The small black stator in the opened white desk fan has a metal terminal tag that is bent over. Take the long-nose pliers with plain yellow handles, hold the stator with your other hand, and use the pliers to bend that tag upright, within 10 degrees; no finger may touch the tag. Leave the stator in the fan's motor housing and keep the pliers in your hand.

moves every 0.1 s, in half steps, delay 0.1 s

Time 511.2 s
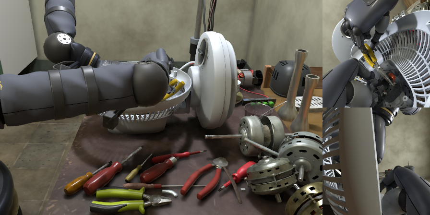C527 R509571415554559560452463579001t515535625i516557626m506545564r490543557l479542552e425544339 L490587423539592505408539500000t514460622i523452625m506443625r490459560l478460554e430511487

R508508503494504507500
R508508503492504508500
R506506504492504506500
R504504500493504505500
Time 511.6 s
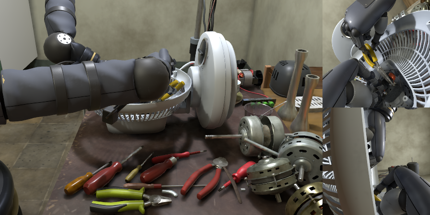C527 R510572415553564555456465583000t514535625i516556626m506545564r490543557l479542552e426543339 L490587423539592505408539500000t514460622i523452625m506443625r490459560l478460554e430511487

R504504500
hold
hold
hold
Rt500504499i501496499
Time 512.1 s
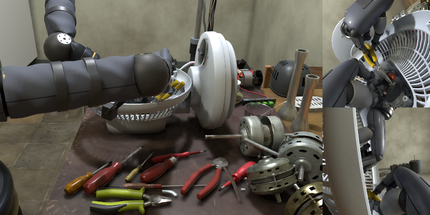C527 R510572415553565554457465584000t514536625i516556626m506545564r490543557l479542552e426542339 L490587423539592505408539500000t514460622i523452625m506443625r490459560l478460554e430511487

Rt500499500i500499500
Rt500498500i500502500
Rt500497500i500503500
Rt500497500i500504500
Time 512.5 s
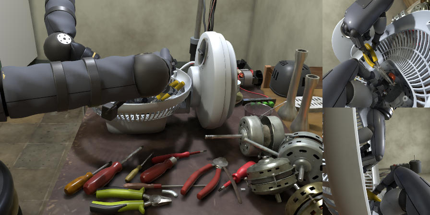C527 R510572415553565554457465584003t514533625i516557626m506545564r490543557l479542552e426542339 L490587423539592505408539500000t514460622i523452625m506443625r490459560l478460554e430511487

Rt500497500i499504500
Rt500499500m500499503r500499502l500499502
Rm500498504r500498504l500498504
Rt501501499i500501499m500500503r500500504l500499503
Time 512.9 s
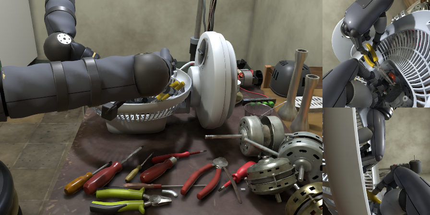C527 R510572415553565554457465584006t514531625i515561626m507544567r490542559l478541554e426542339 L490587423539592505408539500000t514460622i523452625m506443625r490459560l478460554e430511487

Ri500500499m500498504r500499505l500500503
R502504499t501501500m500499504r500499504l500500502
hold
R503502497l500500501
